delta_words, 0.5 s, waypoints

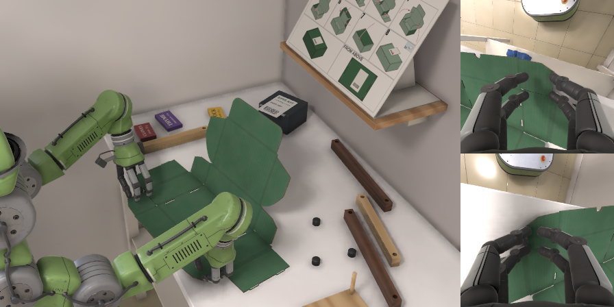R -54 1097 1031, -21 93 29, -54 -36 76, 8, tips 18 -17 145, 18 8 142, -18 8 142, -18 -20 146. L -253 1096 1306, 21 94 -28, -55 35 76, 32, tips 18 26 148, 18 -22 147, -18 -22 147, -18 29 148. Base. Camera 1125, 0 59 81, 100 0 0

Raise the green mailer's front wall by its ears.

R left 7 up 40 away 9 tipaway 16 tipleft 12 open 10t500498501i500509503m500509503r500501499 L right 5 up 39 near 8 tipnear 16 tipright 12 close 18t500491497i500509497m500509497r500486495 B500500500
